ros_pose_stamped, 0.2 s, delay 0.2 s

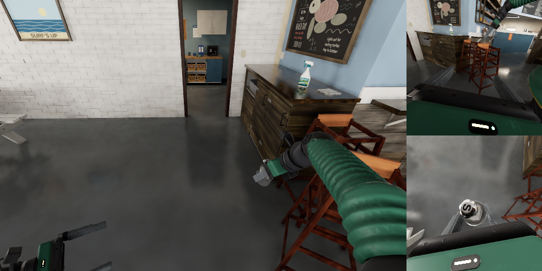R 595 -228 428, 48 21 -85, 41 -91 1, 57. L 387 291 355, 51 -84 -19, -86 -49 -15, 110. Base. Head 0 31. Camera 124 1 893, 85 0 -52, 0 -100 0
right_pose: {position: {x: 0.5954, y: -0.2279, z: 0.4281}, orientation: {x: -0.940, y: -0.204, z: -0.268, w: 0.055}}
right_gripper: {position: 0.0570}
left_pose: {position: {x: 0.3868, y: 0.2911, z: 0.3553}, orientation: {x: 0.641, y: -0.428, z: 0.578, w: 0.269}}
left_gripper: {position: 0.1100}
base: {forward: 0.0000, left: 0.0000, turn_left: 0.000}
head: {pan: -0.001, tilt: 0.549}

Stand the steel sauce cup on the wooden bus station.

right_pose: {position: {x: 0.5949, y: -0.2280, z: 0.4288}, orientation: {x: -0.940, y: -0.204, z: -0.268, w: 0.055}}
right_gripper: {position: 0.0522}
left_pose: {position: {x: 0.3863, y: 0.2910, z: 0.3555}, orientation: {x: 0.641, y: -0.428, z: 0.578, w: 0.268}}
base: {forward: 0.1202, left: -0.0009, turn_left: -0.005}
head: {pan: -0.003, tilt: 0.551}
